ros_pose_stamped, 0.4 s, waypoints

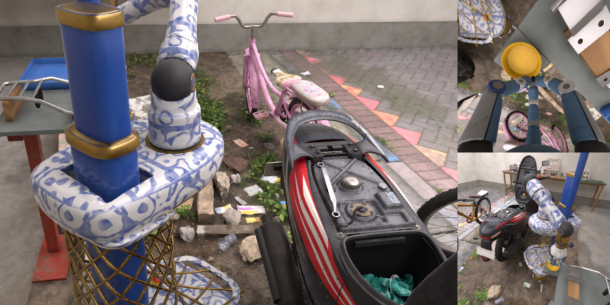R 220 467 85, -1 0 -100, 44 90 0, 7, tips 0 -13 145, 10 5 145, -10 5 146. Base. Camera -696 -799 705, 68 55 -49, 64 -77 3
pose: {position: {x: 0.2201, y: 0.4671, z: 0.0852}, orientation: {x: -0.224, y: -0.974, z: 0.001, w: 0.003}}
gripper: {position: 0.0074}
thumb: {thumb_x: 0.0000, thumb_y: -0.0127, thumb_z: 0.1452}
index: {index_x: 0.0097, index_y: 0.0055, index_z: 0.1454}
middle: {middle_x: -0.0100, middle_y: 0.0050, middle_z: 0.1456}
base: {forward: 0.0000, left: 0.0000, turn_left: 0.000}

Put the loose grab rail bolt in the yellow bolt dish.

pose: {position: {x: 0.2191, y: 0.4643, z: 0.0730}, orientation: {x: -0.224, y: -0.975, z: 0.001, w: 0.003}}
gripper: {position: 0.0000}
thumb: {thumb_x: 0.0010, thumb_y: -0.0028, thumb_z: 0.1394}
index: {index_x: -0.0001, index_y: -0.0037, index_z: 0.1382}
middle: {middle_x: -0.0028, middle_y: 0.0011, middle_z: 0.1416}
